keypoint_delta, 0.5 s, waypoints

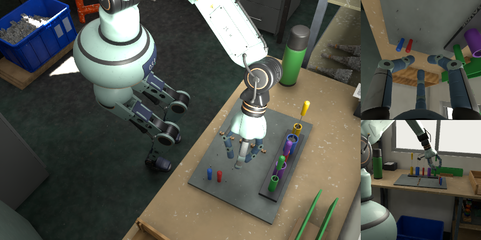R 101 786 439, -21 90 -38, 75 -11 -66, 33, tips 0 -24 147, 21 12 146, -21 12 147. Base. Camera 905, -6 80 59, 100 8 0

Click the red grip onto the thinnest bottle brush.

R519543520448476506408454473i500500500m500500500 B500500500
